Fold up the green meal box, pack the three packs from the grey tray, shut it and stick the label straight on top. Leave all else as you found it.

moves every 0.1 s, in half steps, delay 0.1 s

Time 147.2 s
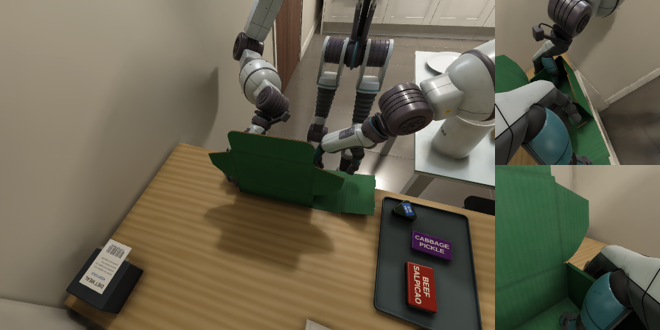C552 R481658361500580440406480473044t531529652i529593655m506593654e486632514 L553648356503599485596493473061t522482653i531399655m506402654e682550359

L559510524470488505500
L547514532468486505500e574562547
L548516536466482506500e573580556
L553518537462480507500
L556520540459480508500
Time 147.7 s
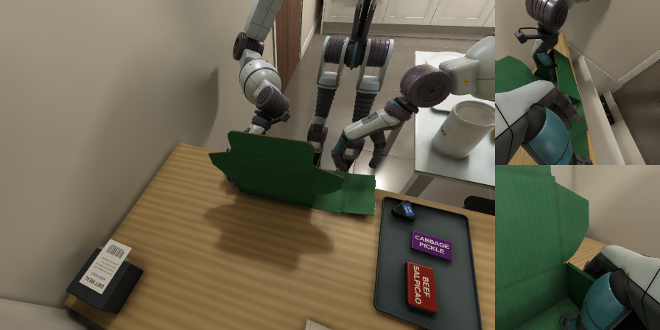C552 R481658361500580440406480473044t531529652i529593655m506593654e486633514 L568650362502591460599492488060t522482653i530401654m506402654e701564371

L556522542456480507500
L557522544456478507500
L551520537459480508500
L542518529464484506500
L525514515478490502500
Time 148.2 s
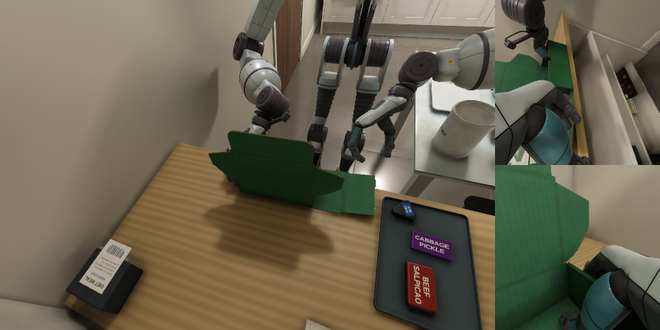C552 R481658361500580440406480473044t531529652i529593655m506593654e486633514 L582653371506573431600499507060t522482653i530401654m506402654e712580386

L510510505
hold
hold
hold
hold
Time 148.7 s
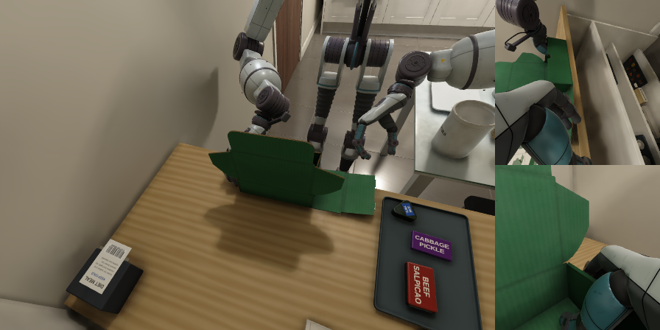C552 R481658361500580440406480473044t531529652i529593655m506593654e486633514 L585654373508568427600499510060t522482653i530401654m506402654e713582388

hold
hold
R501530496 L501528489498496499500e492510500
R501534496 L503552482496492499500e485522505
L504566472493490498500e481532506
L499560463493490498500e480530504
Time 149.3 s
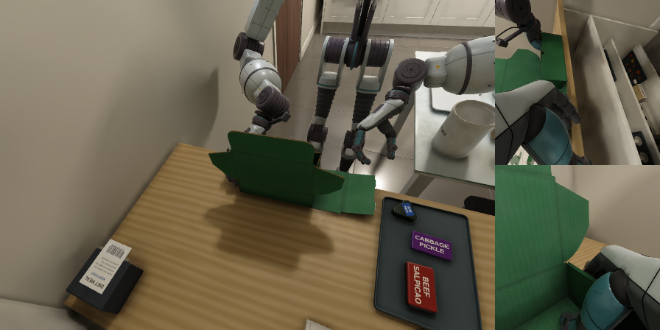C552 R481658361500580440406480473044t531529652i529593655m506593654e486632514 L586661370511566425599499514060t522482653i530401654m506402654e710586389

R498532494 L492542452e480518496
L482516447e484500488
L482496445502502499500e491486484
L481482449502504501500e497478482
L486464460504510501500e509462483
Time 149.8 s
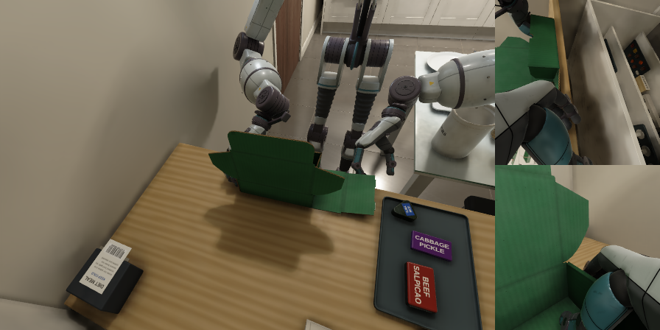C552 R481658361500580440406480473044t532529652i529593655m506593654e486632514 L583665358513564425599499516060t522482653i530401654m506402654e707586386

L487444470507516502500e522446481
L484428475511520503500
L480428481516524504500m499499500
L473430481518526505500
L468434482521526508500
